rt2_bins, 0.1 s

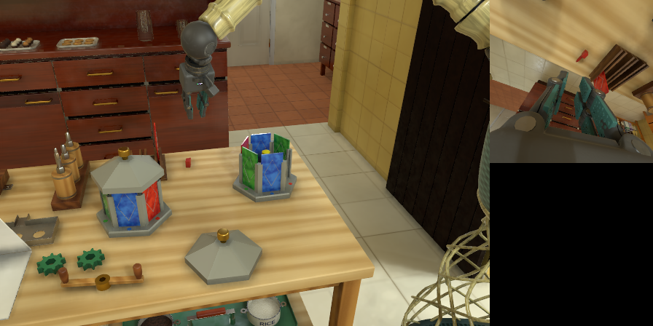R 858 -330 196, 15 -39 -91, 92 40 -2, 24. Camera 682 757 641, 3 -87 -50, -100 -3 0

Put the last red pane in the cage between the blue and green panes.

0 145 124 127 128 128 124 200
